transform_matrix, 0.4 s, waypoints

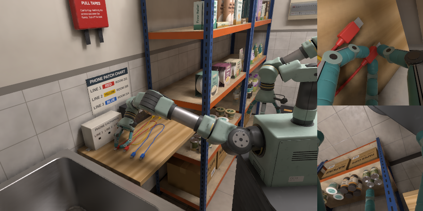R 313 -9 115, 0 0 -100, 0 100 0, 142, tips 0 -82 147, 71 41 147, -71 41 147. L 271 730 13, -63 34 -70, -62 33 71, 16, tips 0 21 147, 12 -3 144, -14 -3 145. Base. Camera -623 483 600, 92 3 -39, 1 -100 -6
right matrix: -1.000 0.000 0.000 0.313 0.000 1.000 -0.002 -0.009 0.000 -0.002 -1.000 0.115; gripper: 0.142; thumb: 0.000 -0.082 0.147; index: 0.071 0.041 0.147; middle: -0.071 0.041 0.147
left matrix: -0.474 -0.617 -0.628 0.271 -0.880 0.329 0.341 0.730 -0.004 0.715 -0.700 0.013; gripper: 0.016; thumb: 0.000 0.021 0.147; index: 0.012 -0.003 0.144; middle: -0.014 -0.003 0.145
base: 0.000 0.000 0.000

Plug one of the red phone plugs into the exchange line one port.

right matrix: -1.000 0.000 0.001 0.313 0.000 1.000 -0.001 -0.009 -0.001 -0.001 -1.000 0.115
left matrix: -0.474 -0.617 -0.629 0.270 -0.881 0.330 0.340 0.729 -0.002 0.714 -0.700 0.018; gripper: 0.001; thumb: 0.000 0.021 0.146; index: 0.002 -0.003 0.139; middle: -0.003 -0.005 0.140
